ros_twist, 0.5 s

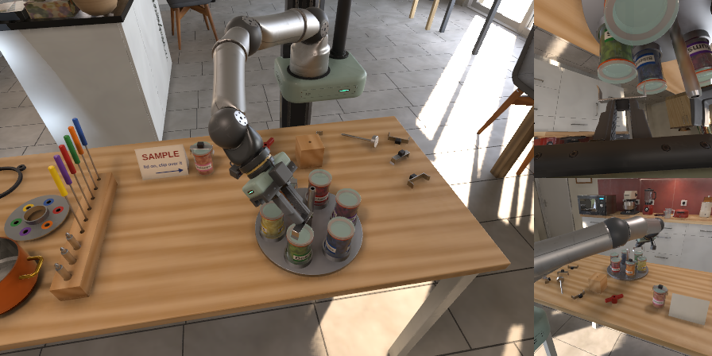R 769 -206 157, 49 55 -68, -75 66 0, 17. Base. Camera 1168 -327 667, -71 10 -70, 15 99 -2

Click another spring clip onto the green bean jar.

twist: {linear: {x: 0.004, y: -0.010, z: -0.015}, angular: {x: 0.07, y: -0.05, z: 0.05}}
gripper: {position: 0.008}
cmd_vel: {linear: {x: 0.000, y: 0.000}, angular: {z: 0.000}}
